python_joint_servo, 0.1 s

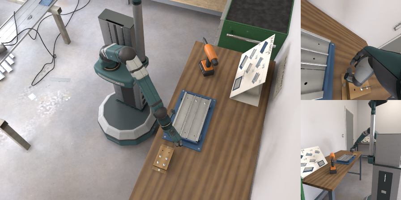R joints -64 45 88 6 0, 343 619 73, 3 7 -100, 44 89 8, 5, tips 18 33 106, 18 61 107, 7 44 74. Torso joints 587. Base. Camera 932 812 1542, -45 -27 -85, -47 88 -3
arm.servo_j([-1.119, 0.780, 1.537, 0.102, 0.008])
arm.gripper.move(0.005)
arm.move_thumb(0.018, 0.033, 0.106)
arm.move_index(0.018, 0.061, 0.107)
arm.move_middle(0.007, 0.044, 0.074)
torso.move(0.587)
base.move(0.000, 0.000, 0.000)

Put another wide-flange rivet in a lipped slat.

arm.servo_j([-1.048, 0.833, 1.441, 0.136, 0.004])
arm.move_thumb(0.018, 0.033, 0.107)
arm.move_index(0.019, 0.062, 0.107)
